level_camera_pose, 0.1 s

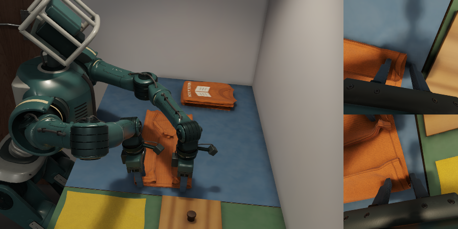R -34 892 1062, 20 98 3, -6 5 -100, 44. L 106 893 1052, 1 100 3, -6 3 -100, 44. Base. Camera 1708, 4 51 86, 100 -8 0
R491723516520598503494505400044 L527723513501600503494503400044 B500500500

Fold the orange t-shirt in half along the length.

R492723515520598503494504400044 L527722513501600503494503400044
